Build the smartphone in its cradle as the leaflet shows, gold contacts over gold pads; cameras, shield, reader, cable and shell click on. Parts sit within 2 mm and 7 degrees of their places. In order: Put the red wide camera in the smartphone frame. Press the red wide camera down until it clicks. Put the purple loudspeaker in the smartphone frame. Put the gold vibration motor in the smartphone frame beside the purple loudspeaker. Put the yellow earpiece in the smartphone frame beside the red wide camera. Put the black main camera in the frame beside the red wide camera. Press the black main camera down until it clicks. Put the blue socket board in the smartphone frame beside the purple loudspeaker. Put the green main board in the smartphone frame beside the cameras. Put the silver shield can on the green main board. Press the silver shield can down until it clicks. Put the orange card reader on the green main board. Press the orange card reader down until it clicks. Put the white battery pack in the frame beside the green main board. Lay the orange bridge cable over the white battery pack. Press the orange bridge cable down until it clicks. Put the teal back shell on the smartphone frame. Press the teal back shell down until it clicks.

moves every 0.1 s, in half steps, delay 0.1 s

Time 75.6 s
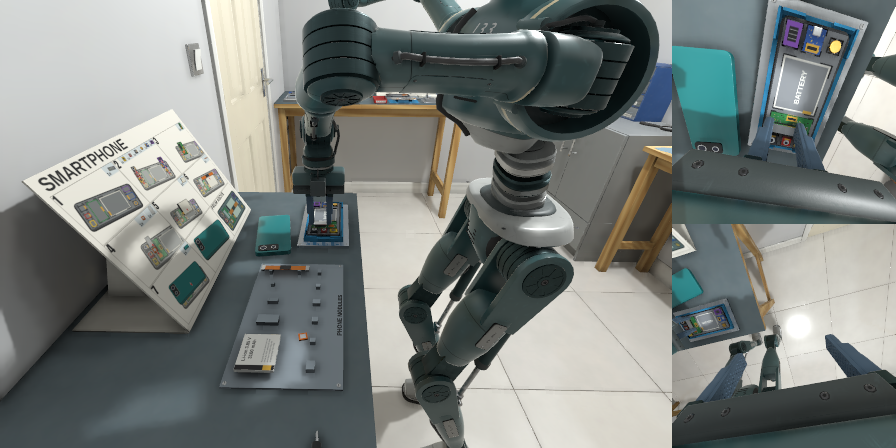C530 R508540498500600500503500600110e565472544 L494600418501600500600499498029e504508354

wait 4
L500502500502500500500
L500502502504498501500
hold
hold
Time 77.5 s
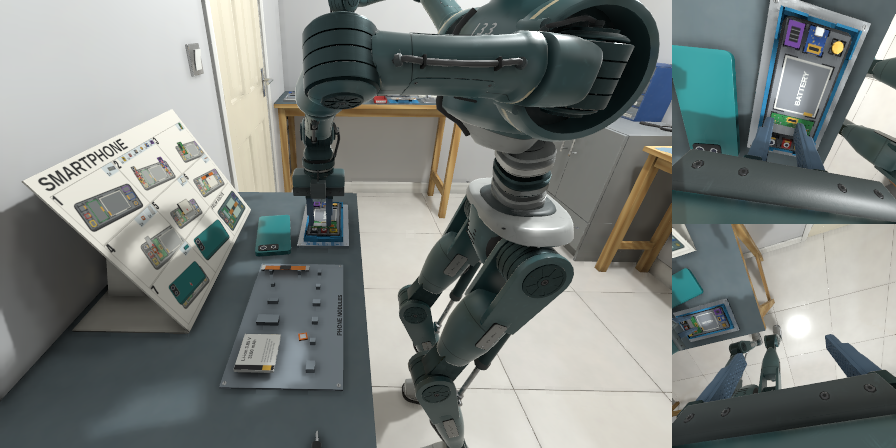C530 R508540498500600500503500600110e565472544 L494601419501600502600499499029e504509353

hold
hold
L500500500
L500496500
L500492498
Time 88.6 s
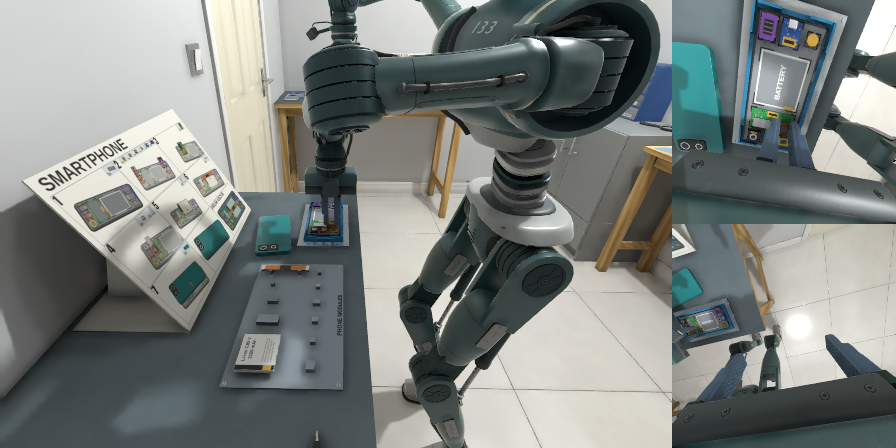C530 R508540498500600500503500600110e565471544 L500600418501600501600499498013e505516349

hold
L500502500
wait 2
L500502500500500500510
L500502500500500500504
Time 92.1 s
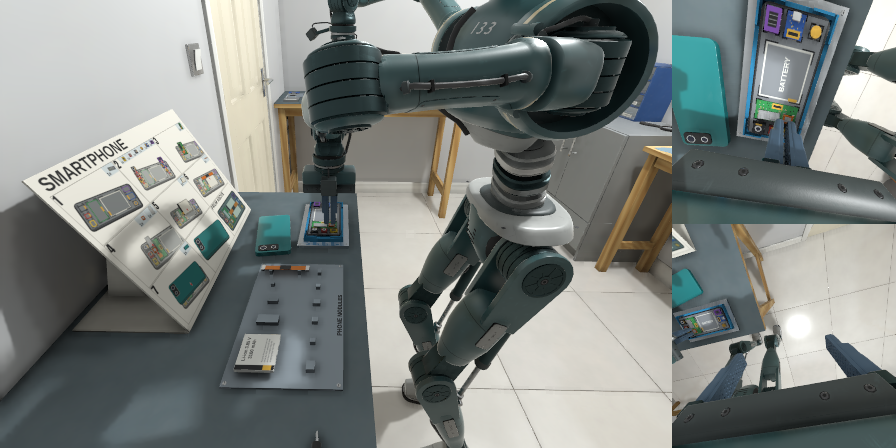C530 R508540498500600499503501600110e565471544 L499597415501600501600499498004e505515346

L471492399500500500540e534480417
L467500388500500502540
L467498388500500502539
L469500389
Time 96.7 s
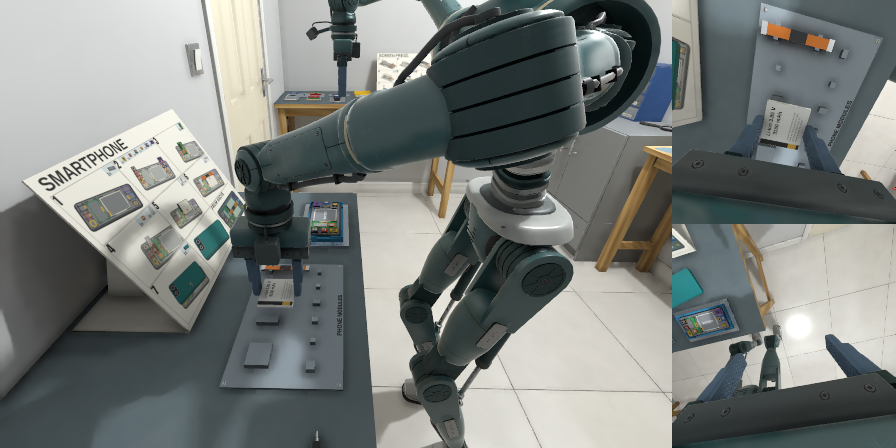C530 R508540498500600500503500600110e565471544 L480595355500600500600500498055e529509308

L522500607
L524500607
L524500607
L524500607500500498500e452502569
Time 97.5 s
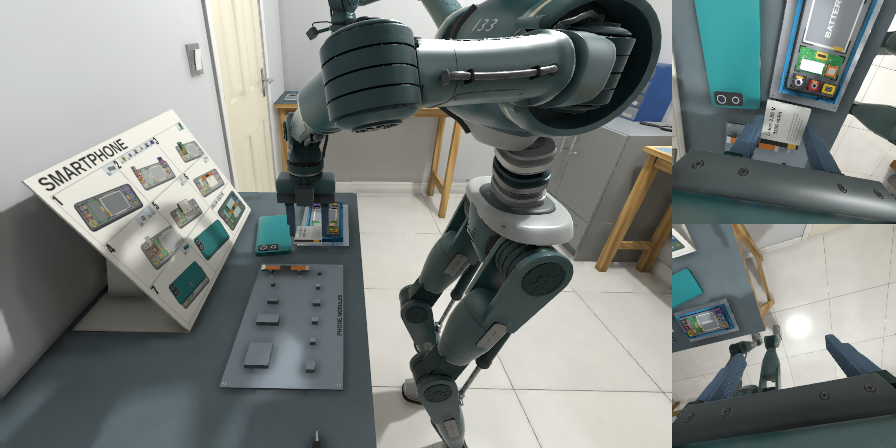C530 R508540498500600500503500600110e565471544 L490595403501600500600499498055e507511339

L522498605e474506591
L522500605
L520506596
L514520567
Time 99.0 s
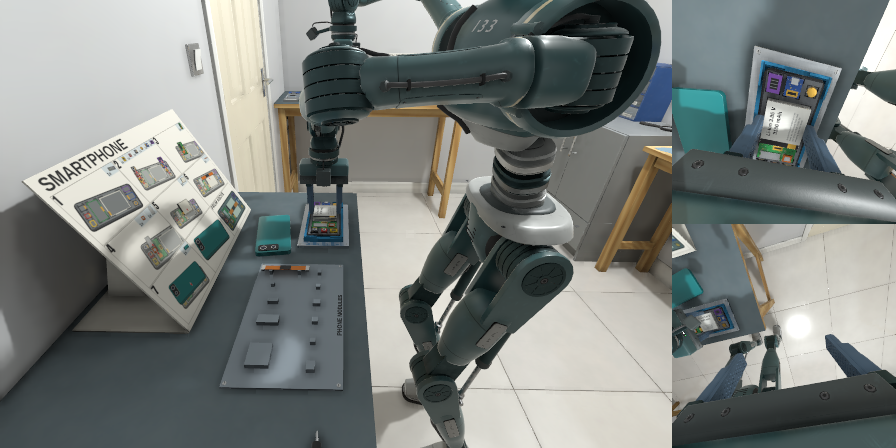C530 R508540498500600500503500600110e565471544 L496600432501600500600499499055e503517362

L500508500
hold
L500502500
hold
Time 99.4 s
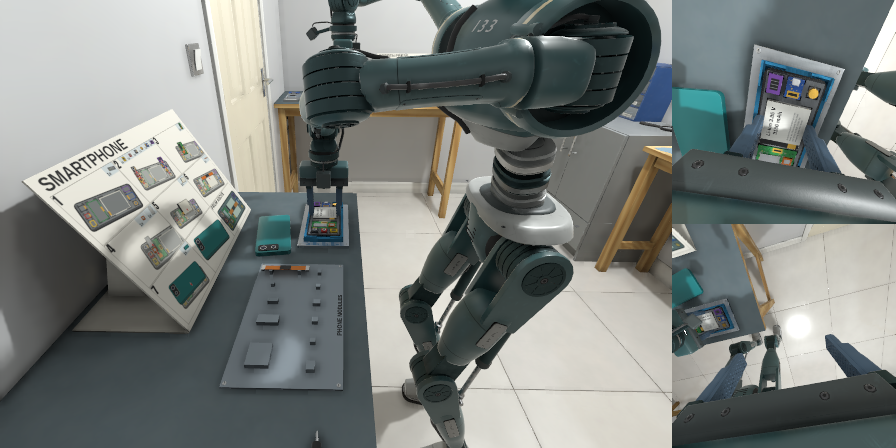C530 R508540498500600500503500600110e565471544 L496601432501600500600499499055e503517363

hold
L500502500500500500510
L500502500500500500504
hold
hold
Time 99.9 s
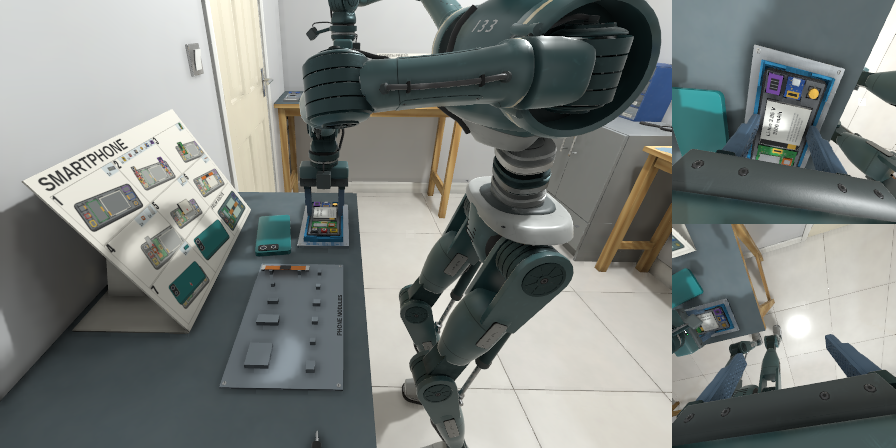C530 R508540498500600500503500600110e565471544 L496602432501600500600499499059e503517363

hold
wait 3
L500490500
L500480498
L497470493500496500500
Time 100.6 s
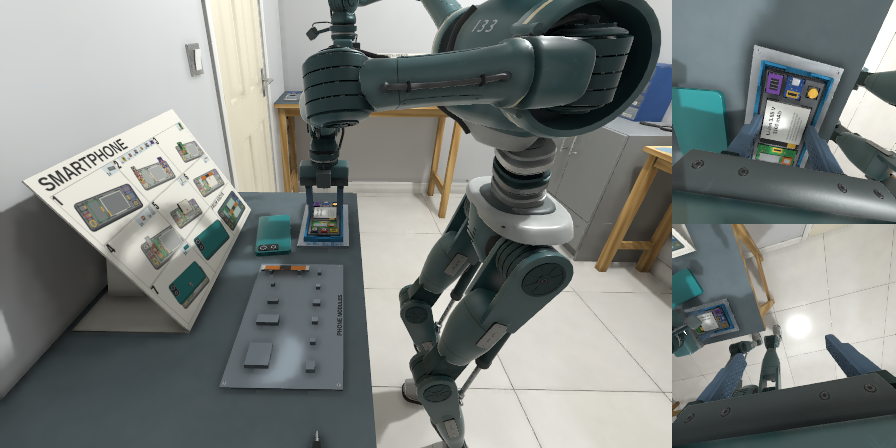C530 R508540498500600500503500600110e565471544 L496600432501600500600499499059e503516362

L495468485500490500461
L486476462500466500500
L479490438500444500500
L472498422500430500500
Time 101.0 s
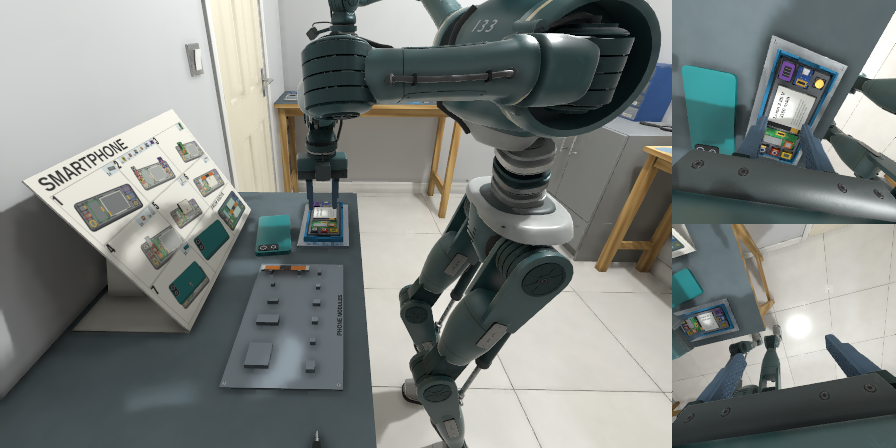C530 R508540498500600499503501600110e565471544 L494595424501600500598499521036e503513355

L471500418500428500500
L471500418500428498500
L471502418500428498500e520494435
L472502420500428500500e521490441
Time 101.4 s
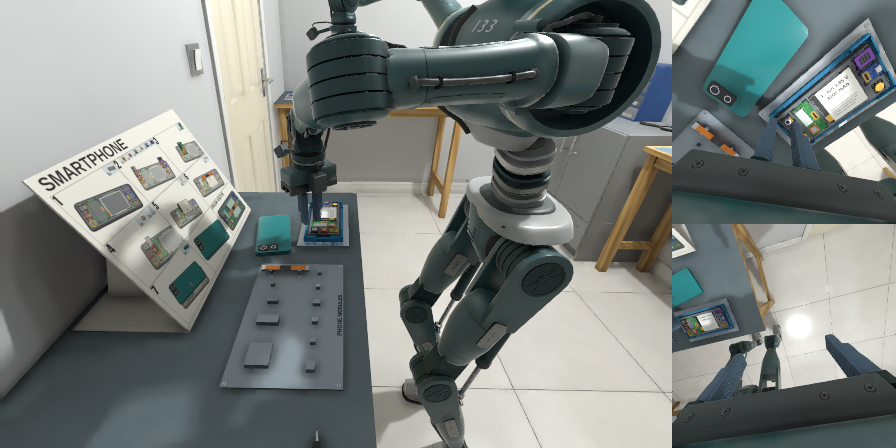C530 R508540498500600499503500600110e565471544 L487595407501600501574499567020e507512340

L472500420498428500500
L473500418498430500500
L471500418500430500500
L472504422500430500500
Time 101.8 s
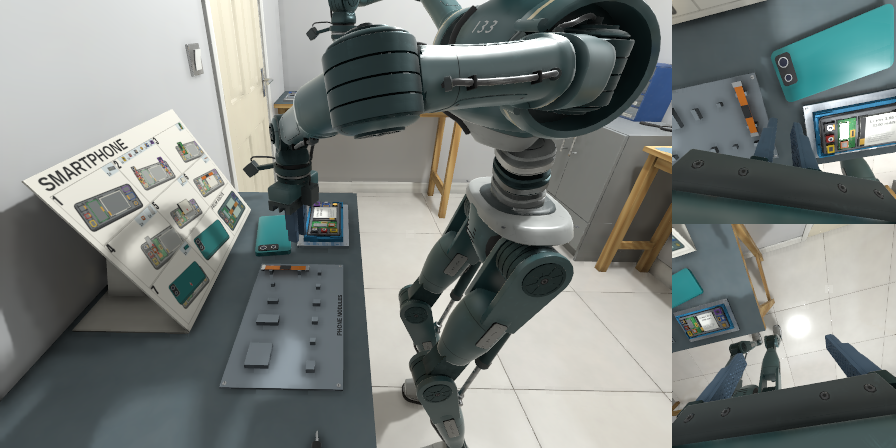C530 R508540498500600499503501600110e565471544 L482595390501600501531499595020e513511328

L478510434500438500500
L487526458498462500500
L492538482
L497530495
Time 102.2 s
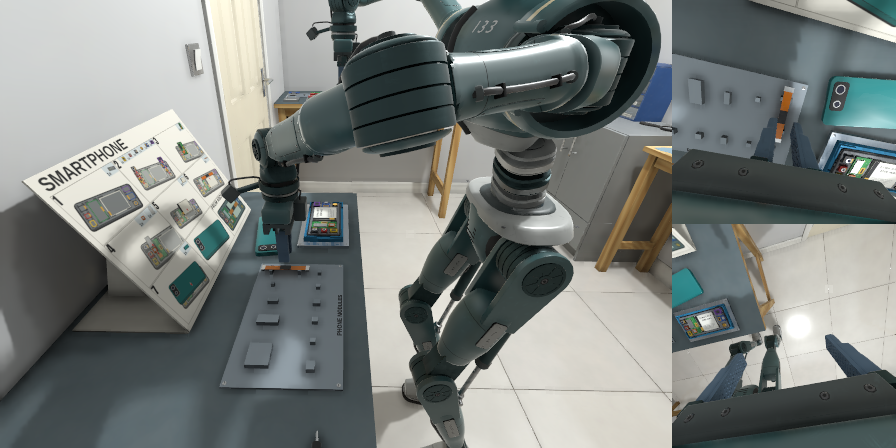C530 R508540498500600500503500600110e565471544 L478600381501600500502500600020e515514323

hold
hold
hold
hold
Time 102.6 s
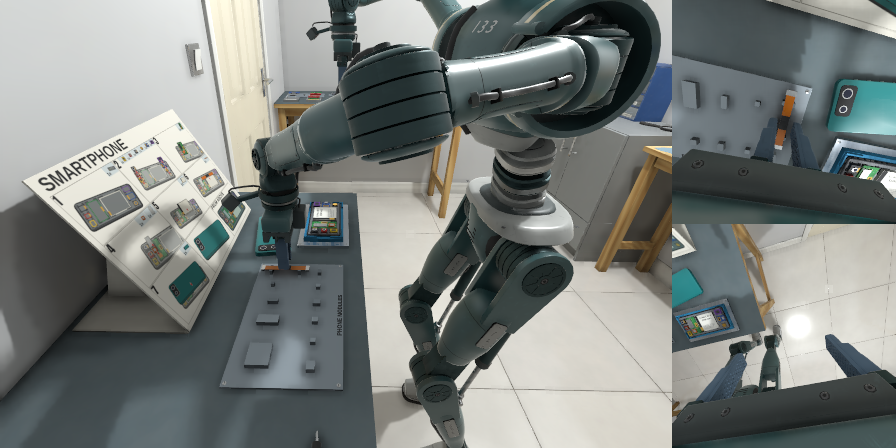C530 R508540498500600500503500600110e565471544 L478601381501600500502500600020e515515323

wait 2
L500506500
L500512500
L500516500
L500514500
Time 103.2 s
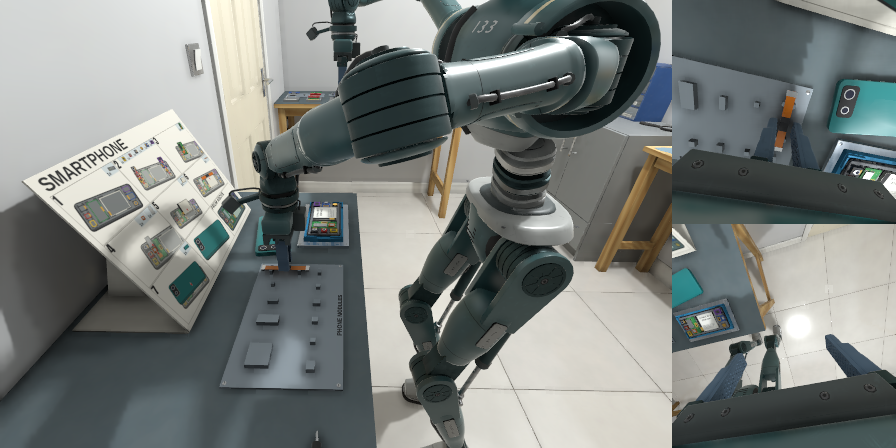C530 R508540498500600500503500600110e565471544 L478603381501600500502500600020e515516324

hold
hold
L500500500500498500489
hold
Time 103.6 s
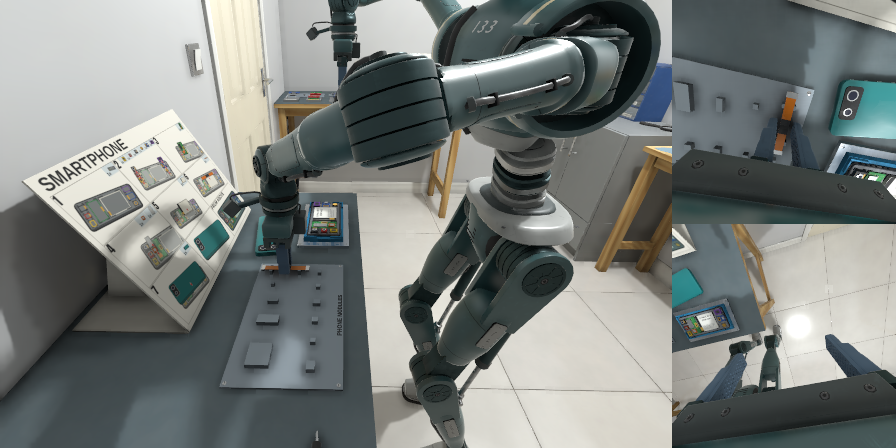C530 R508540498500600500503500600110e565471544 L478604380501600500502500600018e515516324

L500500500500500500500
hold
hold
L500500500500500500497
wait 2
L500490500
L500480500
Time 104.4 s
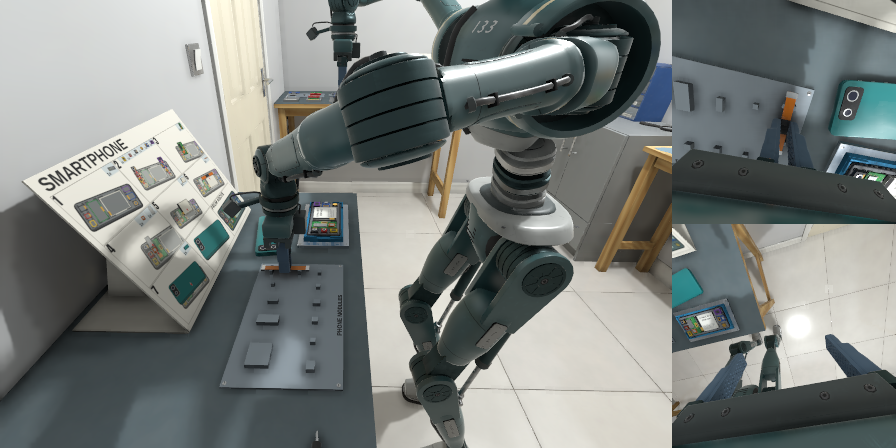C530 R508540498500600500503500600110e565471544 L478604381501600500502500600012e515516324

L500466502
L502458509500504500500e498472500
L509464526500524500500
L518476549500546500500
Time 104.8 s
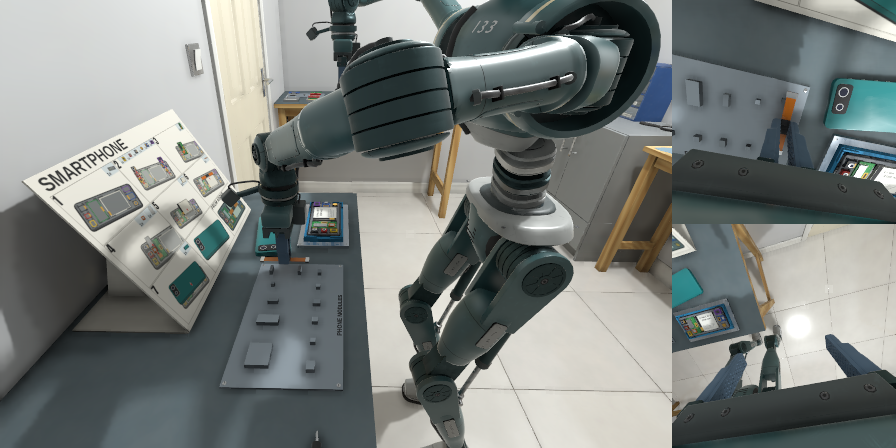C530 R508540498500600500503500600110e565471544 L478598381500600500503500600011e515513323

L524490569500560500500
L528498580500568500500
L529502582500572500500
L529500584500574500500
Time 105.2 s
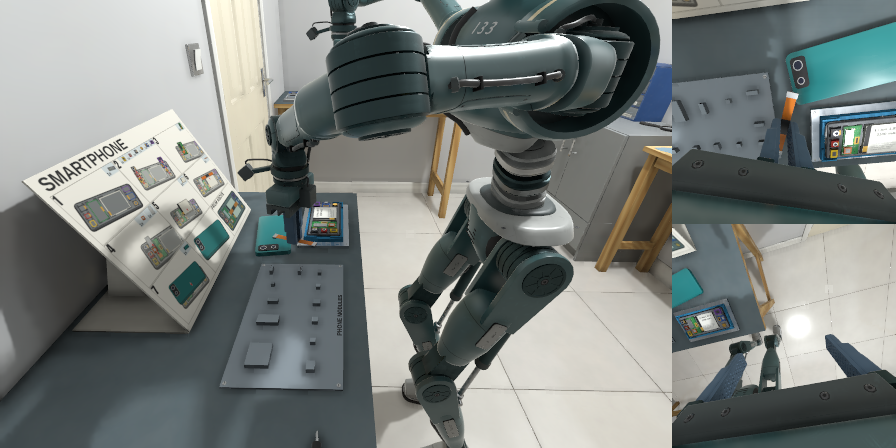C530 R508540498500600500503500600110e565471544 L484595396501600500547500588011e510512333

L529500584500572500500
L529500582500572500500
L529500582500572498500e478498571
L529500582502572498500
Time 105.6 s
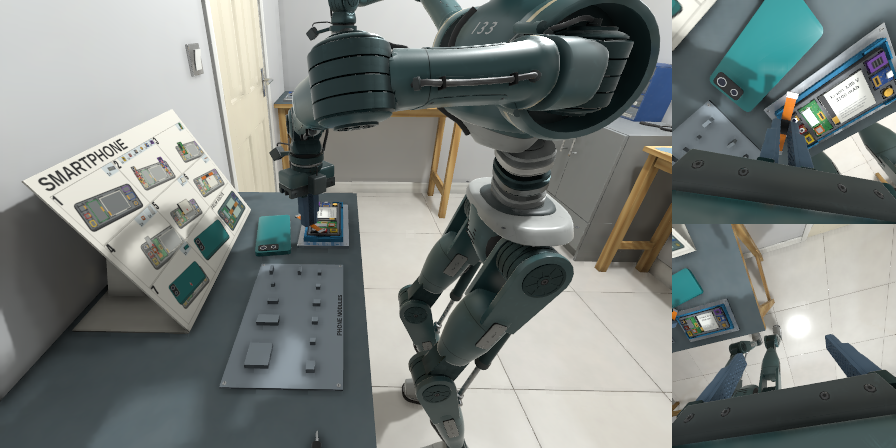C530 R508540498500600500503500600110e565471544 L490595413501600500585500552011e505513347

L527500582502572500500
L527502575500568500500
L519516555500548500500
L512530531500526500500
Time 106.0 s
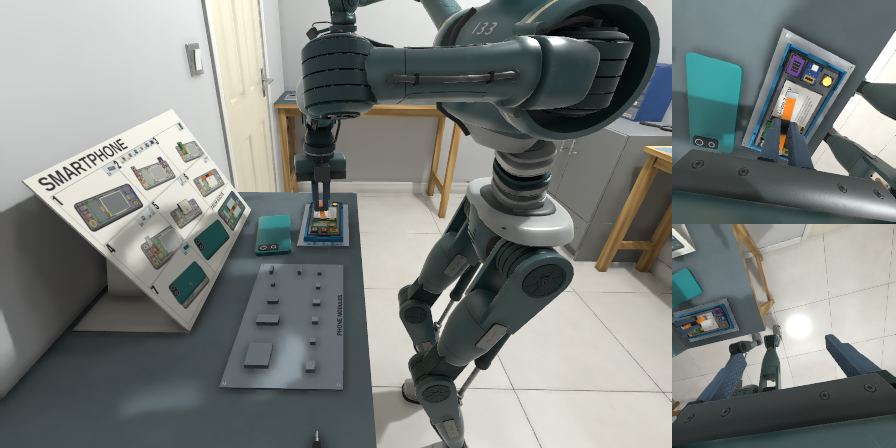C530 R508540498500600500503500600110e565471544 L495595429501600500600499506011e503514361

L504526511502510500500
hold
hold
hold
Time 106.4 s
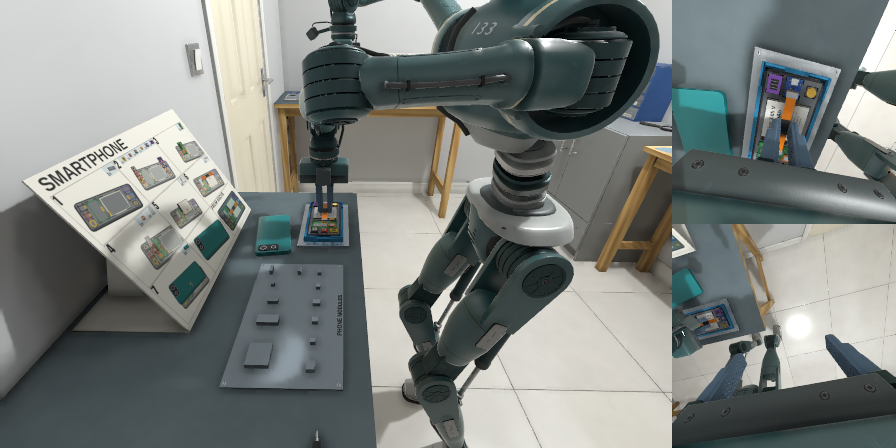C530 R508540498500600500503500600110e565471544 L496600432501600500600499498011e503516362

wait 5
L500502500
L500504500
L500506500
L500506500
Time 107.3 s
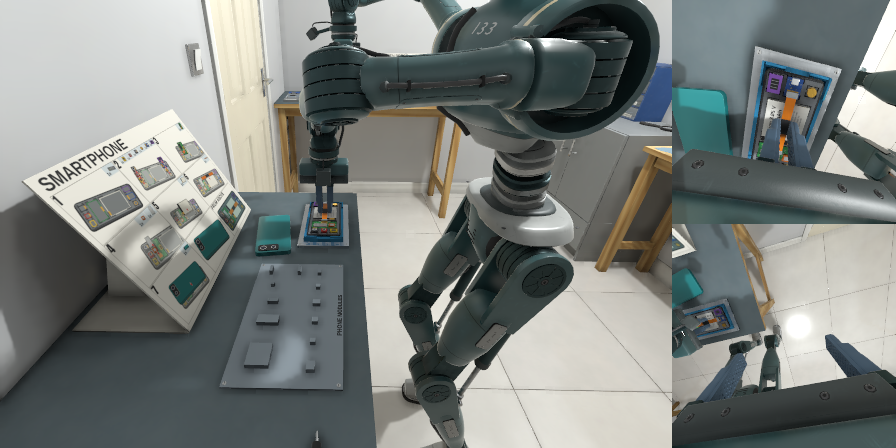C530 R508540498500600500503500600110e565471544 L496600432501600500600499498011e503517362

L500506500
hold
hold
L500502500500500500504
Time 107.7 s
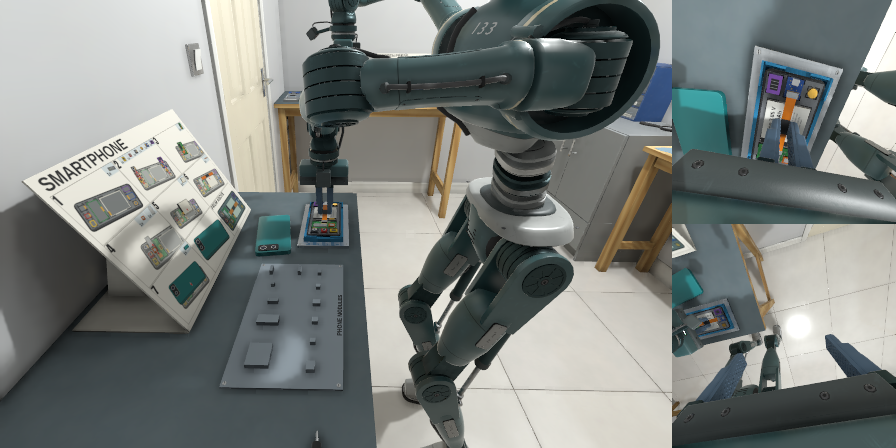C530 R508540498500600500503500600110e565471544 L496601432501600500600499498011e503517363

hold
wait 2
L502498500
L502492500
L500490500
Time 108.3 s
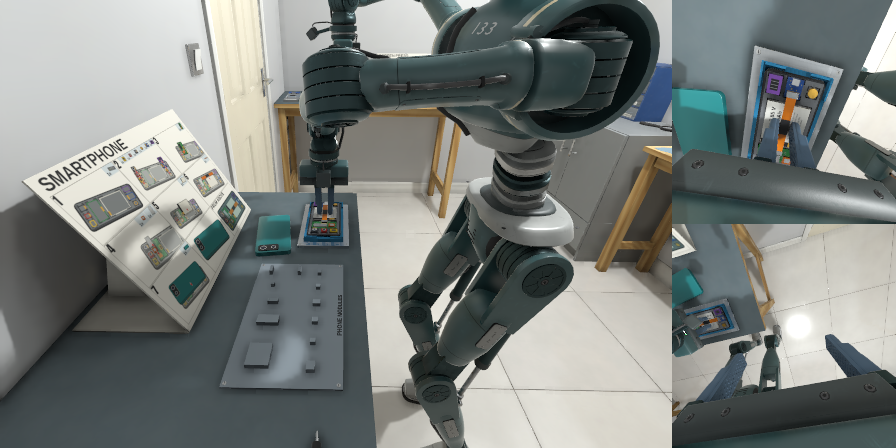C530 R508540498500600500503500600110e565471544 L496601432501600500600499498015e503517363

hold
L500498502
L500500502500500502485
hold
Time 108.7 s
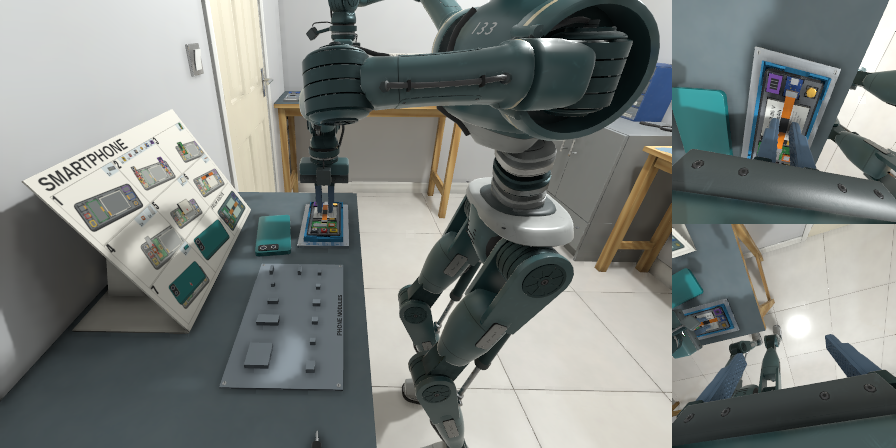C530 R508540498500600500503500600110e565471544 L496599432501600500600499498015e503516363

L500500500
hold
hold
L500504500
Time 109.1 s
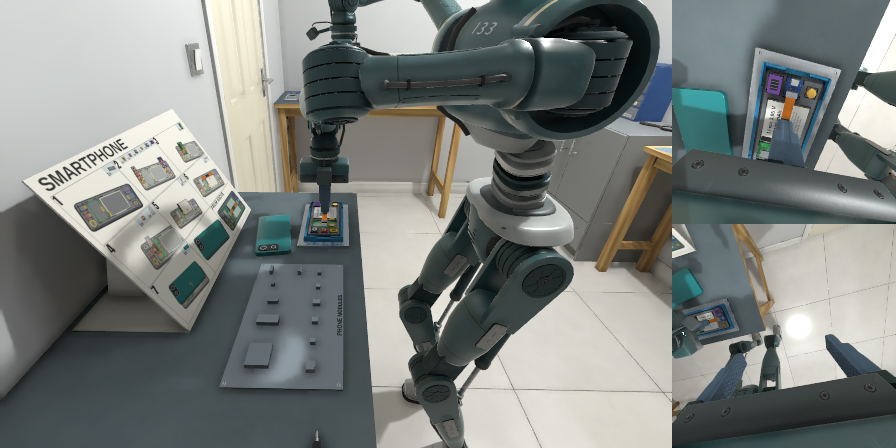C530 R508540498500600500503500600110e565471544 L496599432500600500600500498000e503516363

L500510500
L500514500
L500518500
L500526500
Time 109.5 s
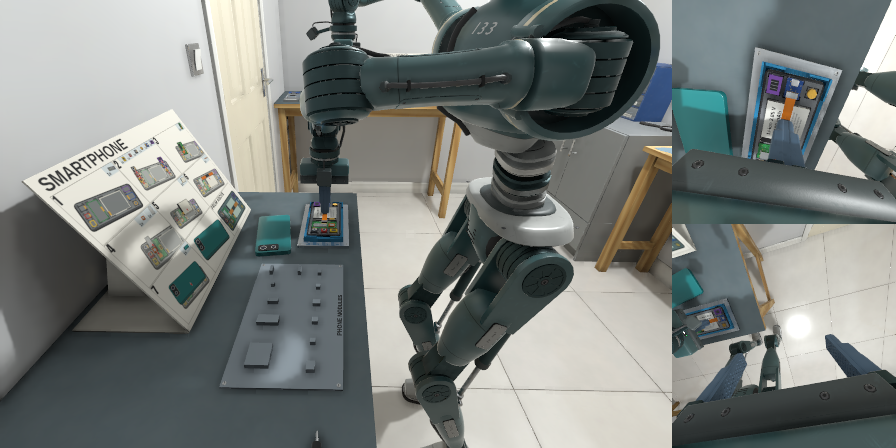C530 R508540498500600500503500600110e565471544 L496600432500600500600500498000e503517363

L498530500
hold
hold
L500530498
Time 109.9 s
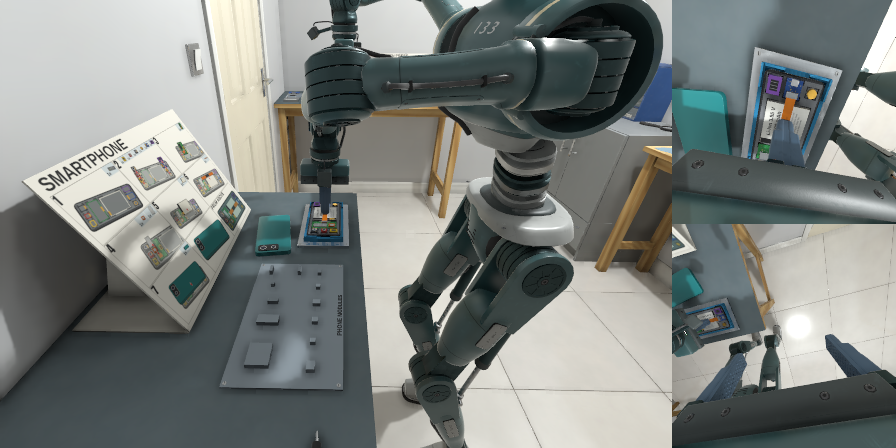C530 R508540498500600500503500600110e565471544 L496600432500600500600500498000e503517363

hold
L500526498
L498510498
L497490497
L486474491500498498500
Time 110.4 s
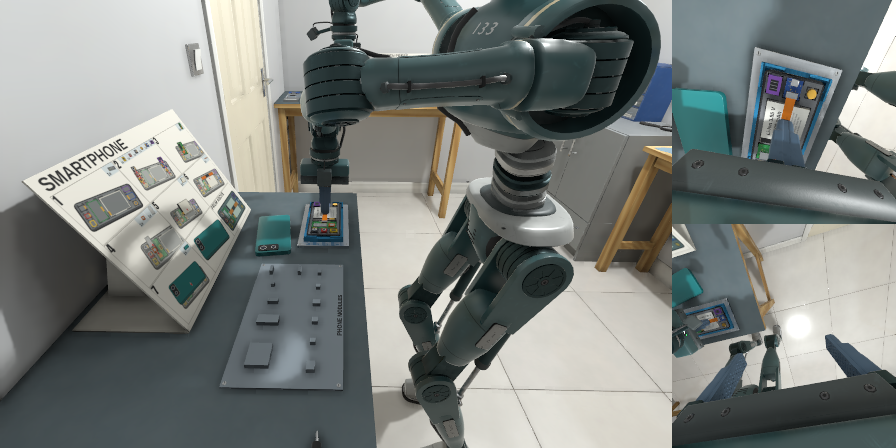C530 R508540498500600500503500600110e565471544 L496600432500600500600500498000e503517363

L469464483500496500540
L443476469500492500540
L419492458500488500540
L408500451500486500540
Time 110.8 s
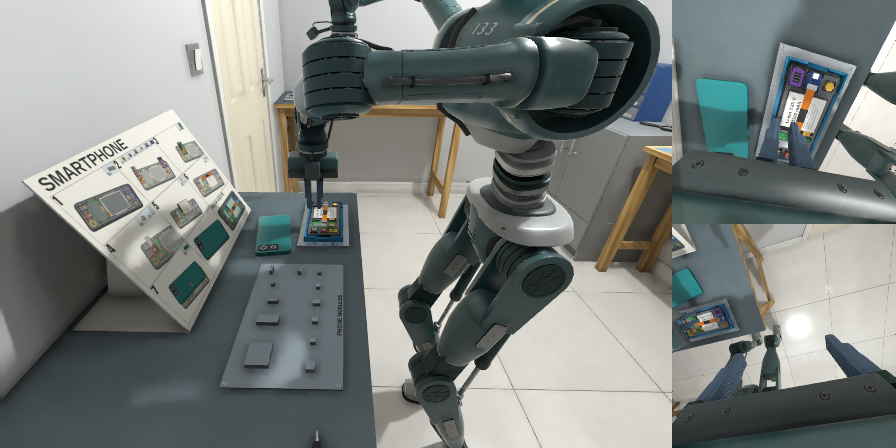C530 R508540498500600500503500600110e565471544 L485595426501600500600499504022e503514358

L410502452500486500540
L421508458500488500540
L432516465500490500540
L460530479500494502539
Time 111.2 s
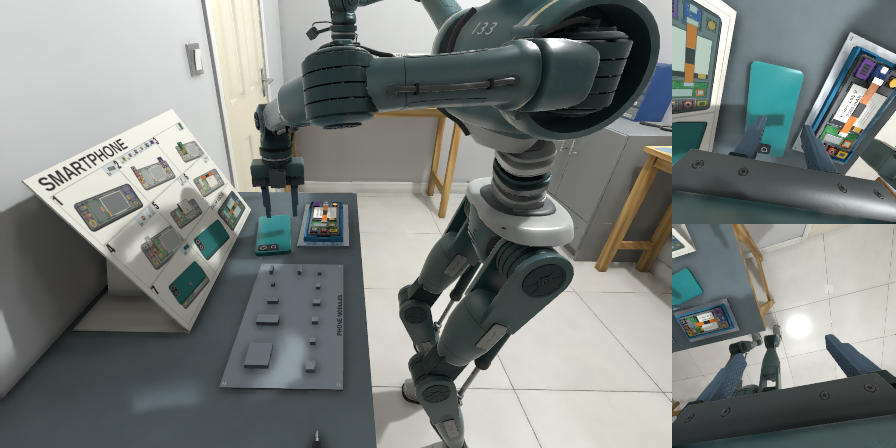C530 R508540498500600500503500600110e565471544 L468597417501600500599499513058e503517356

L483538492
L498528500
L500510500500500500500
hold
